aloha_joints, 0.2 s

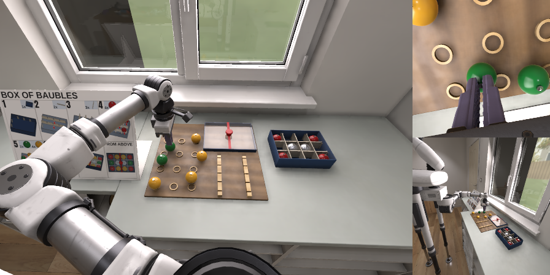R joints -83 94 88 99 86 91 60, 672 289 60, 0 0 -100, -97 -24 0, 6. Torso joints 546. Base. Head 16 45. Camera 248 22 560, 68 19 -71, 28 -96 0
[-1.457, 1.644, 1.542, 1.730, 1.493, 1.586, 1.050, 0.06, 0.546, 0.000, 0.000, 0.000, 0.279, 0.787]

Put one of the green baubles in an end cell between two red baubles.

[-1.456, 1.663, 1.523, 1.728, 1.471, 1.602, 1.049, 0.06, 0.546, 0.000, 0.000, 0.000, 0.279, 0.787]
